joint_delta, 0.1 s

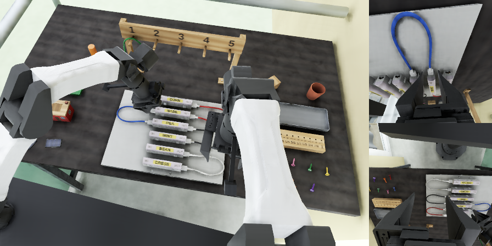R joints 12 4 97 78 92 11, 308 -247 198, 3 -3 -100, 0 100 -3, 75. L joints 28 54 61 51 70 -54, 503 30 32, 4 -42 -91, 100 9 0, 35. Camera 99 -177 781, 45 8 -89, 23 -97 3

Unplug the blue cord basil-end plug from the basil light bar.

L503514499485498505478
